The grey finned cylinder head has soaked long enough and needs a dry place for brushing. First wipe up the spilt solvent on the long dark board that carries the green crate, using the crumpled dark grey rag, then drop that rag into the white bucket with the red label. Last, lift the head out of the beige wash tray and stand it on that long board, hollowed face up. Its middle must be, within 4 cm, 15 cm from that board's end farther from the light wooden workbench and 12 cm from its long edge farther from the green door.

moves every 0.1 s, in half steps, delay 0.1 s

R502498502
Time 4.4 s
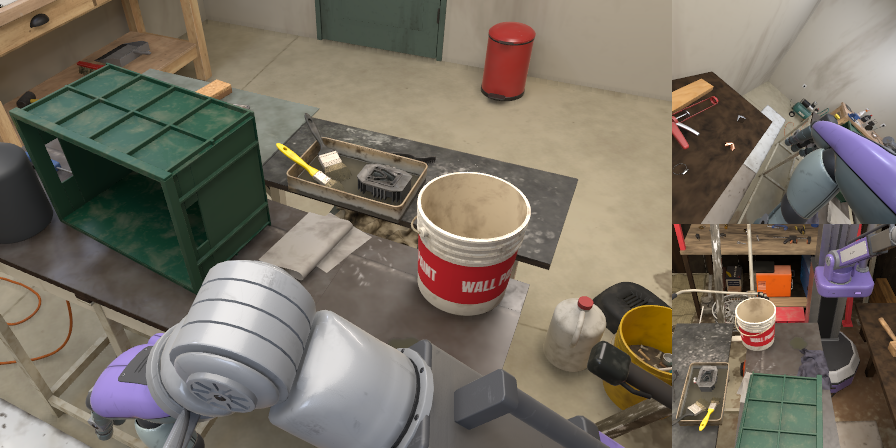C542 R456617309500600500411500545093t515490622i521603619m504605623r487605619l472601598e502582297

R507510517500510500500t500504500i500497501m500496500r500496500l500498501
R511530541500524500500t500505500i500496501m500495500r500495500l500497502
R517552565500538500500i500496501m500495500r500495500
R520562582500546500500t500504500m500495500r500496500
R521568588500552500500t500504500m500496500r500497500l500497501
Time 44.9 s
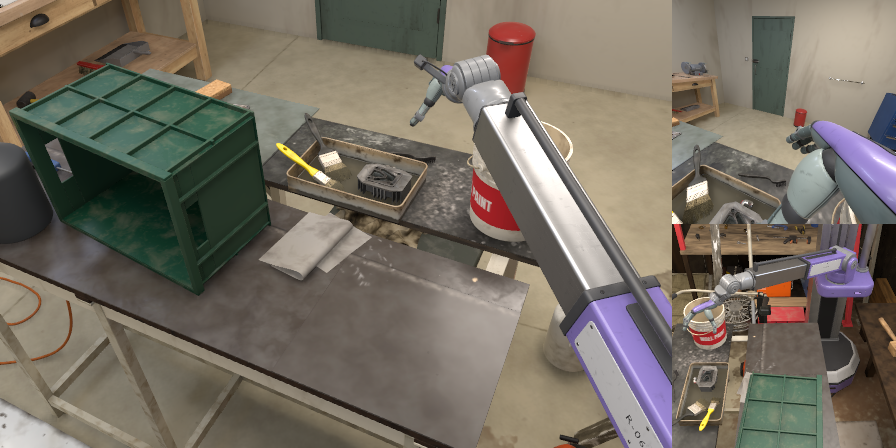C542 R535659516453580536543485589093t515486620i521608617m504609621r488610617l472605596e556630447

R451596516507498509500
R461604513504500504500
R467608512
R471604510
R473592508
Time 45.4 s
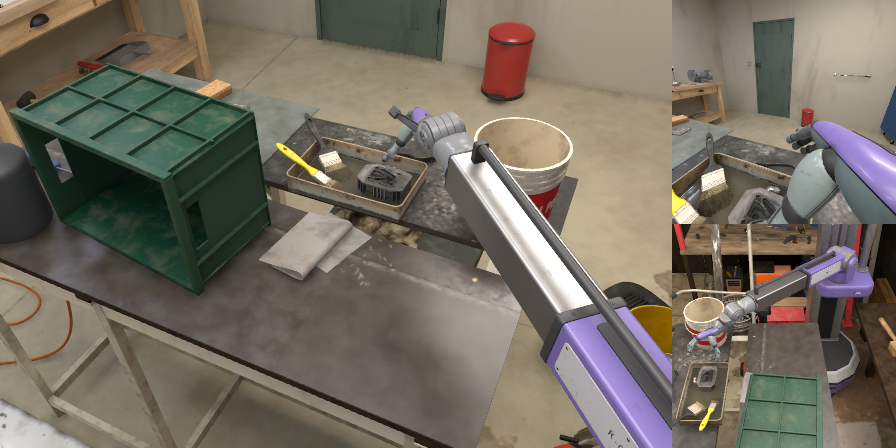C542 R525686520449577539544484589093t515486620i521608617m504609621r488609617l472605596e548655450

R478574504
R488544501
R496518500
hold
hold
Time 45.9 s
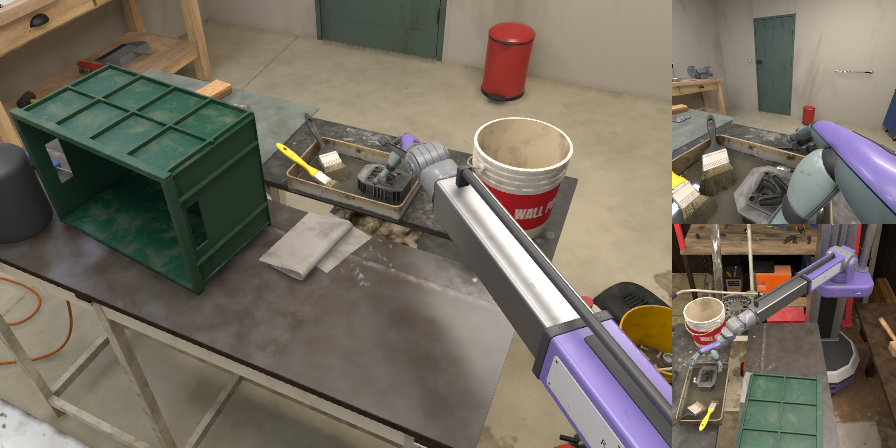C542 R521697521449577539544484589093t515486620i521608617m504609621r488609617l472605596e545665452

hold
hold
hold
R502494498
hold
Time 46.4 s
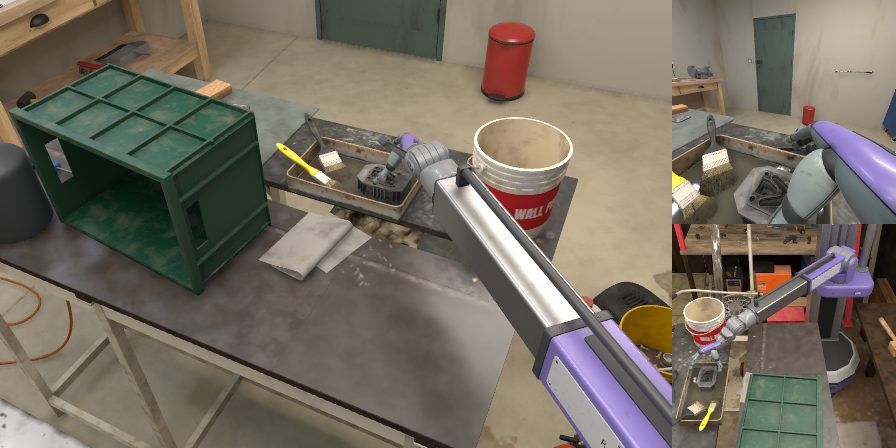C542 R521697521450577539544484589093t515486620i521608617m504609621r488609617l472605596e545665452

hold
hold
R500520496502500494500
R500542494503500490500
R498554494503500490500
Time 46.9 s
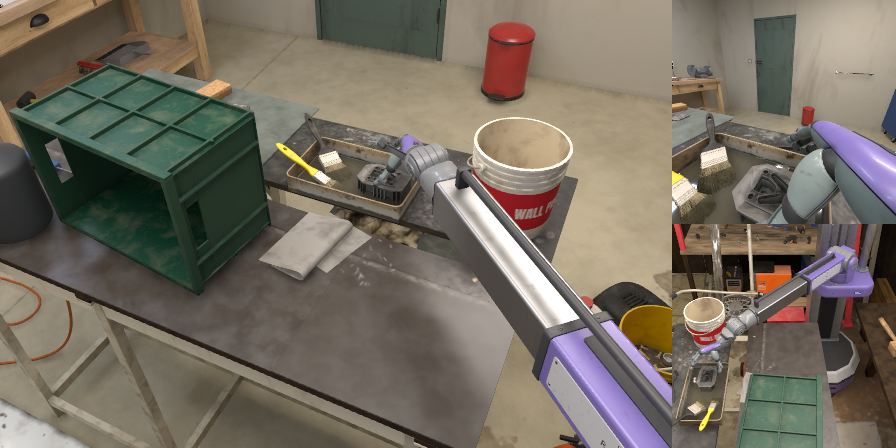C542 R522701521452578540543481588093t515486620i521608617m504609621r488609617l472605596e544668451

R500554496503500492500
R500548500
R498538502
R498522500
hold
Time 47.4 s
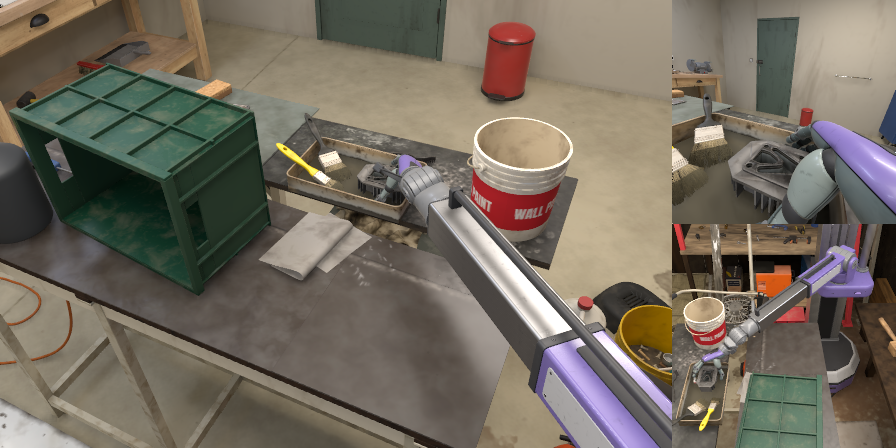C542 R521712521455579541542479588093t515486620i521608617m504609621r488609617l473606595e543678451

R500504500500500500500
Rr500500501l497498501
hold
R500502498t500502502i500495503m500495502l498497502
Rt500504503i500494503m500494502r500496502l499496503
